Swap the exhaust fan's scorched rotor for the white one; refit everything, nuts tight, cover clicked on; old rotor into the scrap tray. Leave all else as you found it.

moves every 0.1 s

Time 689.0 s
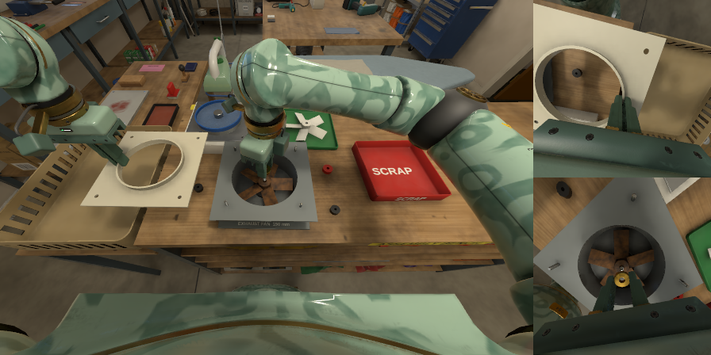C556 R501582310500600500542500591024e571543304 L421575309500600501400500503003e370515257

R540476500
R552488500
R556495500
R557500500
R556504500
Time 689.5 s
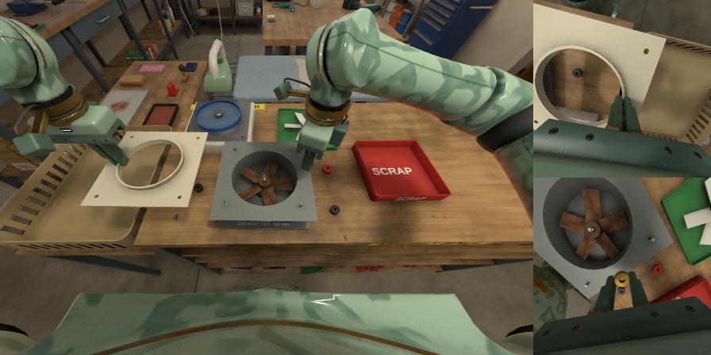C556 R528577310499600501542500591024e595539297 L421575309500600501400500503003e370515257

R550517499
R541532499e531531474
R532545500
R525549500
R517546499
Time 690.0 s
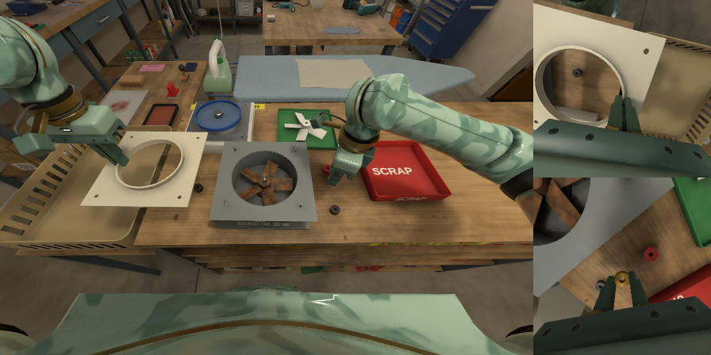C556 R546596310500600500542500591024e611554283 L421575309500600501400500503003e370515257

R510539499
R505528499
R502518499
R500509500
hold
